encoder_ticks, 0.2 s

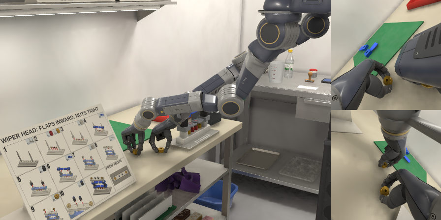R joints -23 57 -89 29 35 -35 60, 554 160 895, 0 1 -100, 93 36 0, 21, tips 14 27 124, 24 63 126, 6 65 125, -10 43 56, -22 41 51. L joints -9 37 40 47 5 -49 -49, 627 235 899, 0 0 -100, -96 28 -1, 22, tips 15 -27 125, 24 -65 125, 6 -64 125, -10 -43 56, -22 -42 51. Torso joints 783. Base. Camera -317 1422 1509, 54 -80 -28, -83 -56 0
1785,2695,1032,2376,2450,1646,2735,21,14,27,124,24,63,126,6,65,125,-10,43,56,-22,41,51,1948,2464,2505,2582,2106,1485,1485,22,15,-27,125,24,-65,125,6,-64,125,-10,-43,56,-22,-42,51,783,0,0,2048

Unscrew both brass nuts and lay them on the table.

1783,2694,1033,2372,2451,1647,2734,7,16,36,122,22,58,124,6,60,124,-11,42,56,-21,41,51,1948,2466,2504,2579,2105,1486,1486,7,16,-36,123,23,-59,124,6,-62,124,-11,-42,56,-22,-42,51,783,0,0,2048
